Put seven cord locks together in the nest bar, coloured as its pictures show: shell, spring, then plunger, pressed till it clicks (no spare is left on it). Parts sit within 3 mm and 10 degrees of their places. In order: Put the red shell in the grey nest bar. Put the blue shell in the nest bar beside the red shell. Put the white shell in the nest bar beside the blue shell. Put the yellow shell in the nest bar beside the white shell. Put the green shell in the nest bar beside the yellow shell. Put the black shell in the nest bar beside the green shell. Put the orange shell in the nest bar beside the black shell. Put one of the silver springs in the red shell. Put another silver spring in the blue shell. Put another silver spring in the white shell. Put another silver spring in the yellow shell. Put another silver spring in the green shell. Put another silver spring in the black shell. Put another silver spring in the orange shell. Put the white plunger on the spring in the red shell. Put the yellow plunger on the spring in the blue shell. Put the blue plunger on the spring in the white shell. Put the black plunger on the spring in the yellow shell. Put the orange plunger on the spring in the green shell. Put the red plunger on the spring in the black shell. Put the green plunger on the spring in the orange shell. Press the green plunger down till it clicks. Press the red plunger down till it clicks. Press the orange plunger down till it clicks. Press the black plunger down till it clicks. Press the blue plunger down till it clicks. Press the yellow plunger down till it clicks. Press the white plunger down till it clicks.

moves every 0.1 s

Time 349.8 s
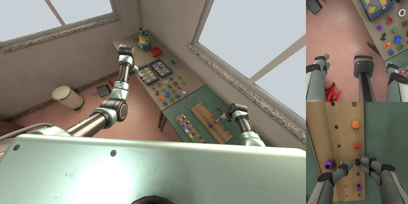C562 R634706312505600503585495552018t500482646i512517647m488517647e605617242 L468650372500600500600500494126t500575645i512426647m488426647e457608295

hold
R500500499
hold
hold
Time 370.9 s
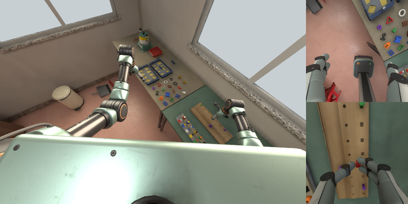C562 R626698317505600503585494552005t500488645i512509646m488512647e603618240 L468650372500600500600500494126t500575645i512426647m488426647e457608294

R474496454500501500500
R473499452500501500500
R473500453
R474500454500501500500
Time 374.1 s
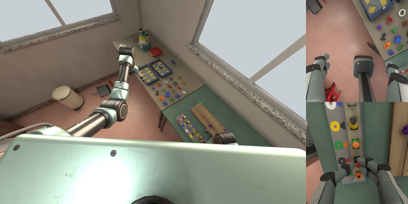C562 R598702269505600503587495549006t500487646i512509646m488512647e601609196 L468650372500600500600500494126t500575645i512426647m488426647e458608295

Rt500497500i500503500m500503500
Rt500495500i500505500m500504500
Ri500506500m500504500
Ri500505500
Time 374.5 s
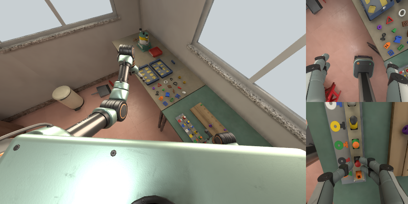C562 R598702269505600503587495549015t500483646i512514646m488516647e601609196 L468650372500600500600500494126t500575645i512426647m488426647e458608295

Rm500501500
hold
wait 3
R499496499
R499490499
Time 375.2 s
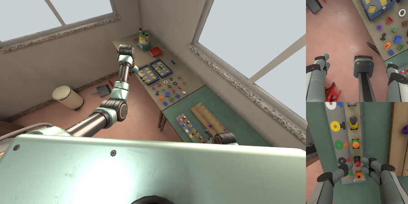C562 R598702269505600503587495549017t500482646i512516646m488517647e601608196 L468650372500600500600500494126t500575645i512426647m488426647e458608295

R500487505
R502489516
R504493530
R506497541
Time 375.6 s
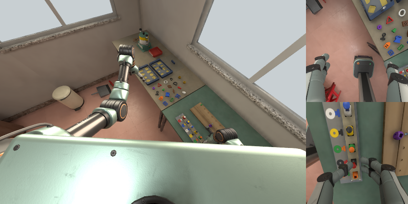C562 R599698276505600503587495549017t500482646i512516646m488517647e603610201 L468650372500600500600500494126t500575645i512426647m488426647e457608296

R507498549500499500500
R507498552
R507498551
R506498550500499499500
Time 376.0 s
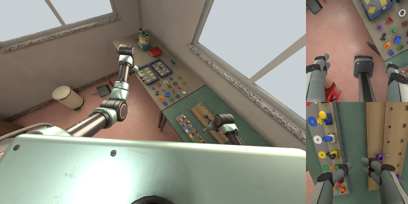C562 R603698296504600502587495549017t500482646i512516646m488517647e598619218 L468650372500600500600500494126t500575645i512426647m488426647e458608295

R507499551
R507499552501499500500
R507498551501499500500
R507498552
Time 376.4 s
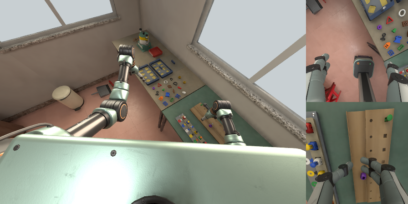C562 R606698318504600503586495551017t500482646i512516646m488517647e593624239 L468650372500600500600500494126t500575645i512426647m488426647e458608295

R507499551500499499500
R507499551
R506499547501499500500
R506501542
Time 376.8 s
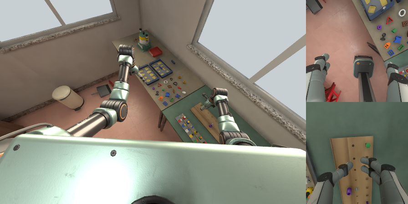C562 R609698337504600502586495552017t500482646i512516646m488517647e588620263 L468650372500600500600500494126t500575645i512426647m488426647e458608295

R504504530
R503506521
R501507511500500499500
R500505504
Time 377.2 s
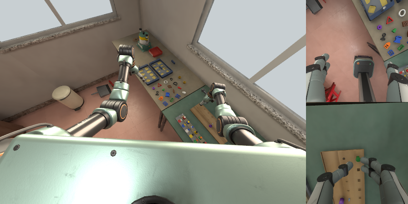C562 R611701349504600503585495552017t500482646i512516646m488517647e586613277 L468650372500600500600500494126t500575645i512426647m488426647e458608294

R499502500
hold
hold
hold
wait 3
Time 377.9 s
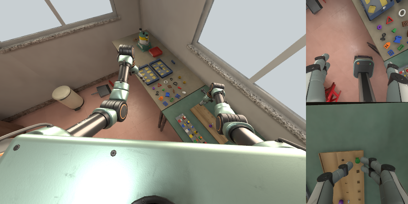C562 R611701350505600503585495552017t500482646i512516646m488517647e586612278 L468650372500600500600500494126t500575645i512426647m488426647e458608294

hold
R500503499
R501507499
R500509500
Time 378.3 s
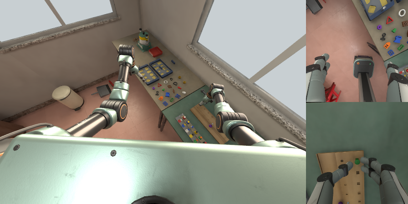C562 R612703350505600503585495552017t500482646i512516646m488517647e585611280 L468650372500600500600500494126t500575645i512426647m488426647e458608294

R499509500
R499506499
R499502498
hold
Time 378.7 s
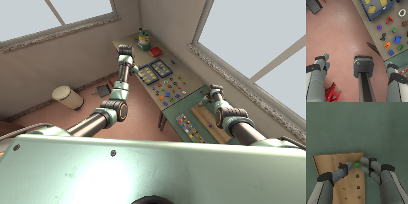C562 R612707350505600503585495552017t500482646i512516646m488517647e585608283 L468650372500600500600500494126t500575645i512426647m488426647e458608294

hold
hold
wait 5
Rt500506500i500496501m500495500
hold
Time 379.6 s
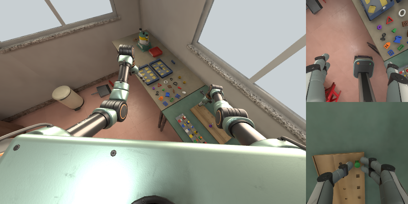C562 R612707350505600503585495552016t500483646i512516646m488516647e585608283 L468650372500600500600500494126t500575645i512426647m488426647e458608294

Ri500495500m500494500
Rt500506500i500494500m500494500
Rt500501500i500494500m500499500
Ri500494500
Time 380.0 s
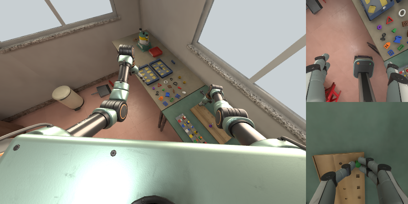C562 R612707350505600503585495552005t500488646i512510647m488512648e585608283 L468650372500600500600500494126t500575645i512426647m488426647e458608294

Rt500503499i500499499m500497499
Rm500496499
R499498498
hold
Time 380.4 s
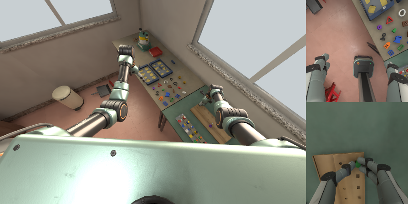C562 R612707350505600503585495552005t500488646i512509647m488511647e585609283 L468650372500600500600500494126t500575645i512426647m488426647e458608294

R499496498
R499493498
R500489498
R499484497
